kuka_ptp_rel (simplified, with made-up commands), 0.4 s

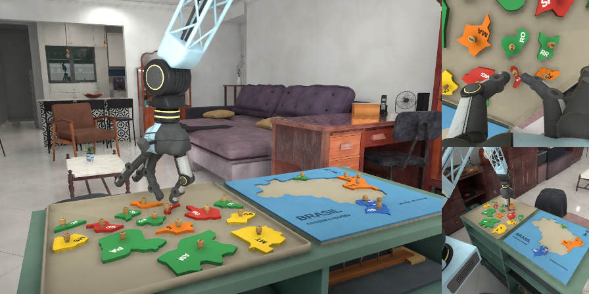R joints -3 51 7 92 -7 34 -6, 791 105 58, 5 2 -100, 94 33 5, 20, tips 0 -23 176, 30 125 157, 0 21 178, -30 123 159. Torso joints 540. Base. Camera 102 550 326, 73 -66 -19, -67 -74 -1

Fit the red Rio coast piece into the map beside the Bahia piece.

PTP_REL {A1 -0.12, A2 1.31, A3 -0.19, A4 -0.26, A5 -0.10, A6 -1.08, A7 0.06}
